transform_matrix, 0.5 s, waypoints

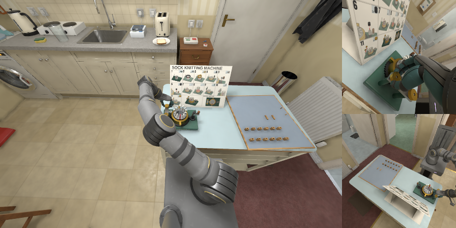R 495 200 123, 0 0 -100, 1 -100 0, 21, tips 12 23 104, 21 56 105, 5 57 105. Base. Camera 12 162 698, 59 1 -81, 2 -100 0
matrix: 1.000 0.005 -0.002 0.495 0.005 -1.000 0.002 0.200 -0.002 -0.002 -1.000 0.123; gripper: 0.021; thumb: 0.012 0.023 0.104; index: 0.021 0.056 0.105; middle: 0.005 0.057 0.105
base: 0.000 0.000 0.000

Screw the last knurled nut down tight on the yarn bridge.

matrix: 0.805 0.594 0.000 0.496 0.594 -0.805 -0.005 0.200 -0.003 0.004 -1.000 0.123; gripper: 0.025; thumb: 0.012 0.021 0.104; index: 0.020 0.058 0.105; middle: 0.005 0.059 0.106
